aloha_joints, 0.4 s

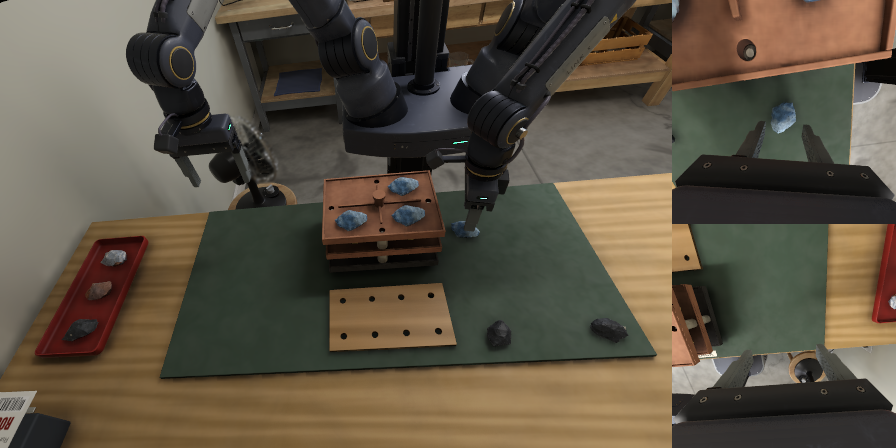R joints 26 14 -5 93 -18 63 -25, 391 -463 197, 0 0 -100, 0 -100 0, 90. L joints -13 48 17 104 -43 48 -43, 419 22 65, -1 0 -100, -97 23 1, 52. Torso joints 535. Base. Camera 875 -195 615, -64 -8 -77, 0 99 -11
[-0.230, 0.837, 0.300, 1.814, -0.751, 0.840, -0.752, 0.47, 0.454, 0.245, -0.091, 1.628, -0.311, 1.099, -0.428, 0.82, 0.535, 0.000, 0.000, 0.000]

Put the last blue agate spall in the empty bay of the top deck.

[-0.229, 0.837, 0.300, 1.812, -0.750, 0.841, -0.753, 0.52, 0.454, 0.245, -0.091, 1.628, -0.311, 1.099, -0.428, 0.82, 0.535, 0.000, 0.000, 0.000]
